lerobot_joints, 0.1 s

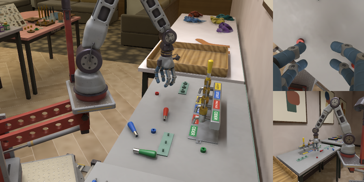R joints 8 16 132 0 31 66, 698 -52 98, 1 0 -100, 28 -96 1, 43, tips 18 -29 147, 18 30 147, -18 29 146, -18 -30 147. Torso joints 316. Base. Camera 129 -1254 700, 29 85 -45, 95 -31 2
{"j1.pos": 7.6, "j2.pos": 16.4, "j3.pos": 131.9, "j4.pos": -0.2, "j5.pos": 31.2, "j6.pos": 66.4, "grip.pos": 34, "thumb_x.pos": 18.2, "thumb_y.pos": -29.3, "thumb_z.pos": 146.7, "index_x.pos": 18.4, "index_y.pos": 29.7, "index_z.pos": 146.7, "middle_x.pos": -18.4, "middle_y.pos": 29.5, "middle_z.pos": 146.5, "ring_x.pos": -18.4, "ring_y.pos": -30.1, "ring_z.pos": 146.7, "t1.pos": 315.7, "forward.pos": 0.0, "left.pos": 0.0, "turn_left.pos": 0.0}

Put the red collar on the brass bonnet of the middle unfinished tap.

{"j1.pos": 3.7, "j2.pos": 17.6, "j3.pos": 136.9, "j4.pos": -0.1, "j5.pos": 25.2, "j6.pos": 54.2, "grip.pos": 34, "thumb_x.pos": 18.1, "thumb_y.pos": -29.5, "thumb_z.pos": 146.8, "index_x.pos": 18.4, "index_y.pos": 30.1, "index_z.pos": 147.0, "middle_x.pos": -18.4, "middle_y.pos": 30.0, "middle_z.pos": 147.1, "ring_x.pos": -18.4, "ring_y.pos": -29.7, "ring_z.pos": 146.0, "t1.pos": 315.7, "forward.pos": 0.0, "left.pos": 0.0, "turn_left.pos": 0.0}
